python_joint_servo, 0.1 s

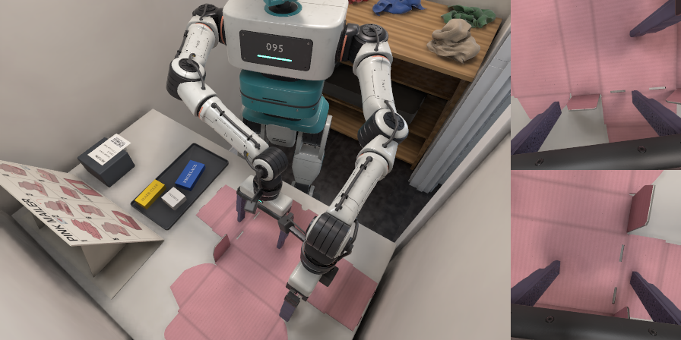R joints 95 -10 -111 59 96 -74 87, 529 71 16, 17 -6 -98, -32 -95 0, 127. L joints 84 16 -72 36 75 -87 -90, 668 215 60, 11 -7 -99, -94 31 -13, 128. Torso joints 358. Base. Camera 881 198 800, -56 -21 -80, -31 95 -3
right.servo_j([1.666, -0.173, -1.937, 1.032, 1.672, -1.288, 1.527])
right.gripper.move(0.127)
left.servo_j([1.462, 0.281, -1.255, 0.622, 1.314, -1.523, -1.574])
left.gripper.move(0.128)
torso.move(0.358)
base.move(0.000, 0.000, 0.000)

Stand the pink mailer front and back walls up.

right.servo_j([1.619, -0.212, -1.967, 0.968, 1.666, -1.290, 1.494])
right.gripper.move(0.128)
left.servo_j([1.466, 0.258, -1.255, 0.566, 1.315, -1.516, -1.603])
torso.move(0.357)
